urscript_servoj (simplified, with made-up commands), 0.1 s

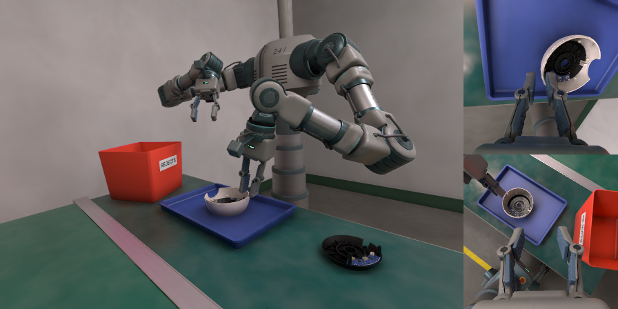R joints 79 31 -74 135 -126 82 55, 402 23 240, 45 45 -77, 71 -71 0, 50. L joints 22 36 -13 117 -123 109 53, 423 252 72, 7 -25 -97, 30 -92 26, 16. Torso joints 323. Camera 768 681 264, -56 -80 -19, -81 58 -6
right: servoj([1.3777, 0.5354, -1.2877, 2.3584, -2.1996, 1.4344, 0.9642])
right: rq_move(121)
left: servoj([0.3811, 0.6341, -0.2317, 2.0444, -2.1460, 1.9042, 0.9256])
left: rq_move(213)
set_torso([0.323])

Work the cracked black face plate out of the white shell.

right: servoj([1.3814, 0.5346, -1.2848, 2.3584, -2.1951, 1.4365, 0.9644])
left: servoj([0.3894, 0.6620, -0.2671, 2.0376, -2.1301, 1.8650, 0.9413])
set_torso([0.321])
